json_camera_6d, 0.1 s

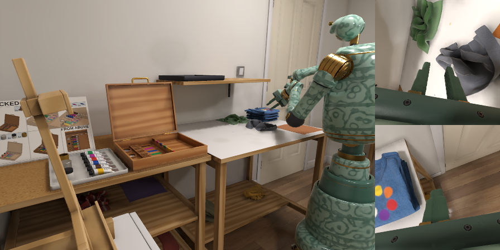R 822 -238 1904, -19 74 65, 92 -9 38, 0. L 567 -129 1573, -53 51 68, 45 85 -28, 28. Base. Camera 397, 0 -97 -23
{"right": {"position": [0.822, -0.238, 1.904], "rotation": [-0.341, -0.671, 0.658, 0.920, -0.095, 0.380], "gripper": 0.000}, "left": {"position": [0.567, -0.129, 1.573], "rotation": [0.721, -0.161, 0.674, 0.451, 0.847, -0.281], "gripper": 0.028}, "base": [0.000, 0.000, 0.000]}

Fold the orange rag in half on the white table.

{"right": {"position": [0.823, -0.239, 1.903], "rotation": [-0.341, -0.672, 0.657, 0.920, -0.094, 0.380], "gripper": 0.000}, "left": {"position": [0.567, -0.129, 1.572], "rotation": [0.721, -0.161, 0.674, 0.451, 0.848, -0.280], "gripper": 0.028}, "base": [-0.035, -0.019, -0.080]}
